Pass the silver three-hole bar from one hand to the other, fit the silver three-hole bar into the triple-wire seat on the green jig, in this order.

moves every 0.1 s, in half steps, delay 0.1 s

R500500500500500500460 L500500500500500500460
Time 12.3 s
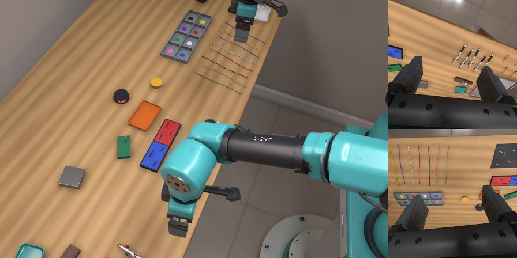C554 R545698485500600499480499402094 L506711340500600500480500402094

R499502496498502501460 L502500499498502501460
R497506490496504499460 L504500499496504499460
R496514480491510499462 L510502497491510497460
R493522471487516500500 L513504496484516497461
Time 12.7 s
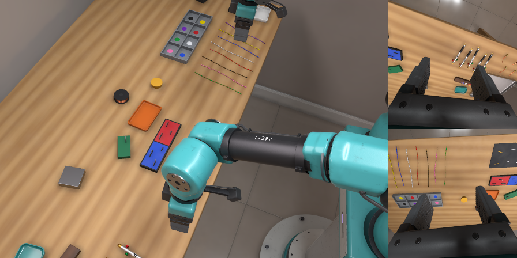C554 R544699484500600497477497403070 L506711340501600498478498402066

R491528461483522499500 L518502496480520496500
R489532453480526498500 L520502496477522495500
R486534450479528499500 L522504495475524494500
R486536450478528497500 L520504498475526494500
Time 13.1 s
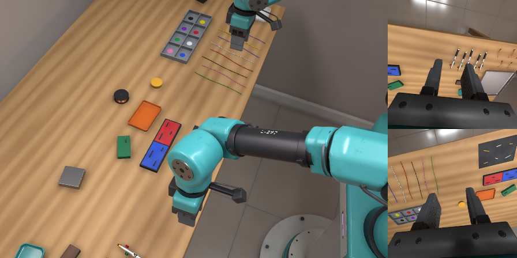C554 R542705475499599484461485409045 L510712339503598482463484409032

R486534452477528495500 L519502500475526494500
R488534449479528494500 L517502501475526494500
R486534452481528494500 L516502503475526495500
R486534452480528492500 L515504506475526495500
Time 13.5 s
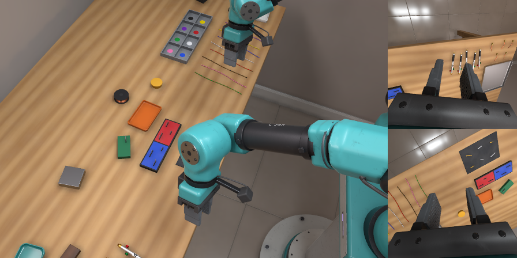C554 R539713464498595469442474423045 L514712339502593463445470422032

R487534454480530492500 L515504508475526494500
R488534456480528492500 L513504508475524494500
R488532456482528489500 L514504510475526495500
R486532456482528489500 L511502513475526495500
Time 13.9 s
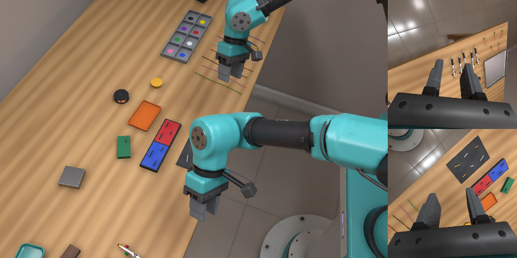C554 R536721453496590456425469442045 L517713341496584446430460442032

R486534456482528489500 L511502515475526495500
R486534458483528487500 L509504516475526495500
R488534458485528486500 L510504518475526495500
R486534458485530486500 L509506520475526495500
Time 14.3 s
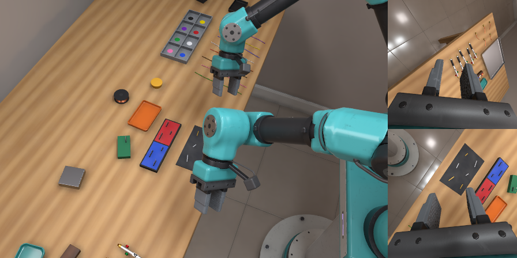C554 R533728444494584446411471464045 L520713344487573433418453466032

R487534460485528486500 L509504522478528497500
R485536461484528484500 L508506525478528497500
R487536460484528484500 L507506527476526497500
R488536462486528483500 L506506530476526497500
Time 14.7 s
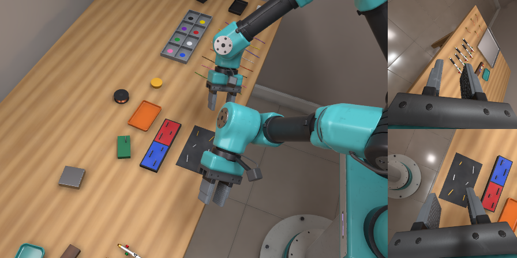C554 R530736435491578438403479488045 L522715349474561425413452492032

R488534462486528483500 L507506527478526497500
R486536463486528483500 L506506525482524495500
R487534466489526485500 L504504520487518498500
R490532470491524486500 L502502512491510499500
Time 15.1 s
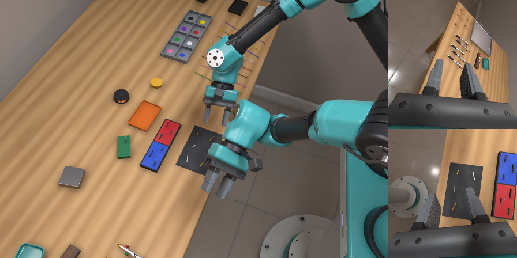C554 R527744426487573433401492510045 L523716355461550423412455515032

R493524477492518490500 L500502506494506500500
R495516485493510492500
R498506492496506495500
hold
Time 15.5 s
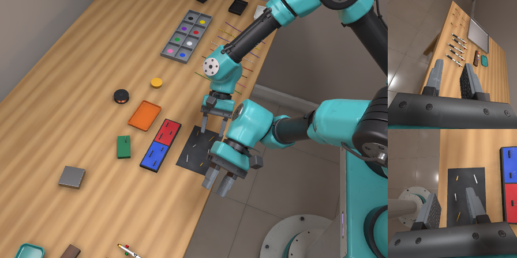C554 R526749422485571431402500522045 L523716357458547422413455521032

R500500500
hold
R500500500500500500477
R499506498
R499516496
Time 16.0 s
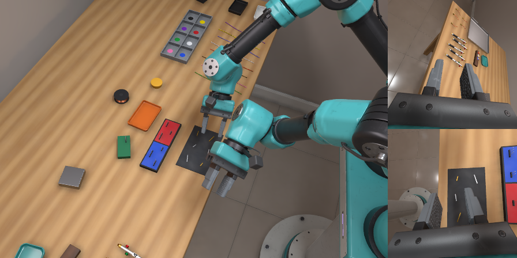C554 R526749422484571431403500523037 L523716357458547422413455521032

R498530492501498502500
R498542486
R497552484500498500500
R497554484
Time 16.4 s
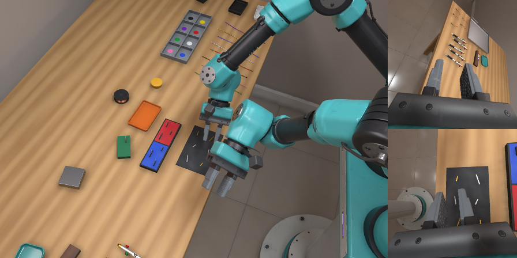C554 R525757419485571431402500521022 L523716357458547422413455521032

R498546486500498500500
R499532490
R501518496
hold
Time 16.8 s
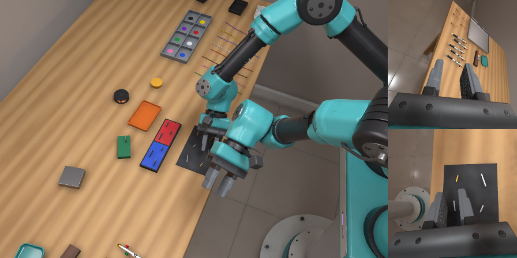C554 R525765417486571431402500520022 L523716357458547422413455521032

hold
hold
R500502500
R500504500
R500508500
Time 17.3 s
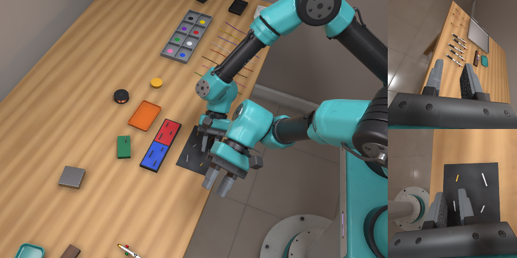C554 R525766417486571431402500520022 L523716357458547422413455521032

R499510498
R499508498
R500504500
R501502502
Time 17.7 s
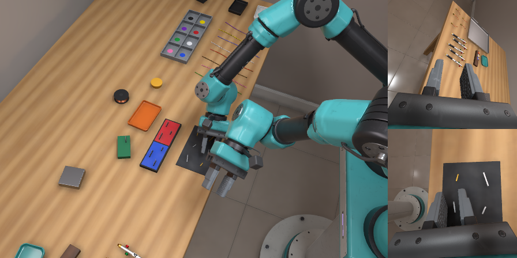C554 R525768417486571431402500520022 L523716357458547422413455521032

R500502500500500500496
hold
hold
R500500500500500500496
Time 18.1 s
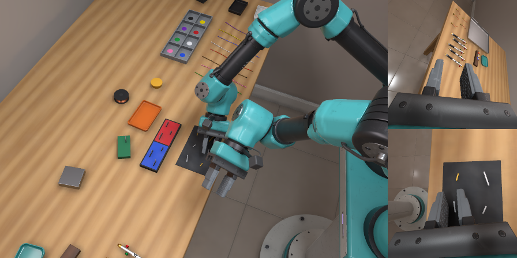C554 R525768417486571431402500520018 L523716357458547422413455521032

hold
R500500500500500500496
hold
R500500500500500500497
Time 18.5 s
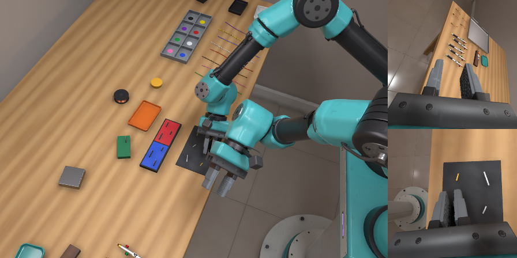C554 R525768417486571431402500520010 L523716357458547422413455521032

hold
R500500500500500500497
hold
hold
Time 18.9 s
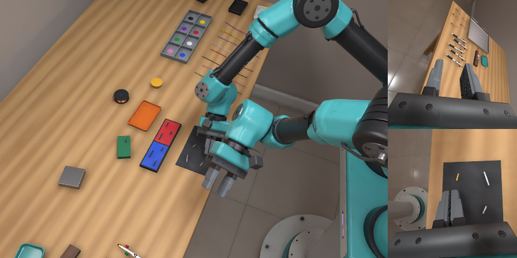C554 R525768417486571431402500520002 L523716357458547422413455521032

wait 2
R500494500500500500506 L502500506498502501500
R500488500 L502502512496508499500
R500480500499500498500 L504504520489514499500
R499472503496500495500 L505506528485520499500
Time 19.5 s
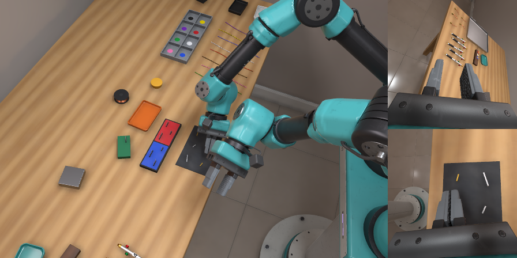C554 R525767417486571431402500520002 L523716358456546423413456524032

R495464504494500489500 L504508539481524500500
R494460506491500484500 L506510544479528501500
R490460508489500478500 L507512548479530501500
R489460510487498473500 L506512551479530501500
